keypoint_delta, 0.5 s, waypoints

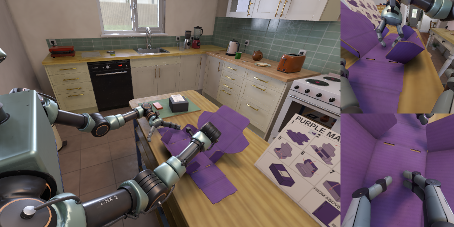R 110 601 631, -25 84 48, 74 -15 65, 22, tips 0 -19 144, 12 20 147, -12 20 146. L -8 591 730, 57 25 -78, -81 2 -59, 126, tips 0 101 126, 12 -103 128, -12 -103 128. Base. Camera 1473, 1 52 85, 100 -3 0

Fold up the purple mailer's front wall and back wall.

R501516500511499508487504488t500510497i500491497m500492498 L501502501500500499500501499t500501499i500500499 B500500500
